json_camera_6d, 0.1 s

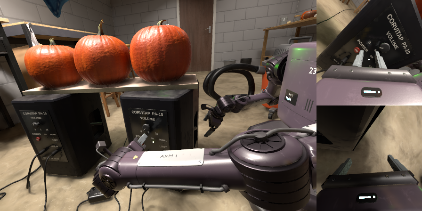R 290 130 880, -23 65 73, 18 -71 69, 110. L -68 139 574, 30 -27 92, 60 -70 -40, 35. Camera 633, -9 -93 -35
{"right": {"position": [0.290, 0.130, 0.880], "rotation": [-0.956, -0.289, -0.048, 0.178, -0.705, 0.686], "gripper": 0.110}, "left": {"position": [-0.068, 0.139, 0.574], "rotation": [-0.745, -0.665, 0.044, 0.597, -0.696, -0.399], "gripper": 0.035}}

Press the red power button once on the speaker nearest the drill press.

{"right": {"position": [0.291, 0.130, 0.880], "rotation": [-0.956, -0.288, -0.049, 0.178, -0.705, 0.686], "gripper": 0.110}, "left": {"position": [-0.079, 0.167, 0.598], "rotation": [-0.738, -0.674, 0.022, 0.643, -0.713, -0.281], "gripper": 0.000}}
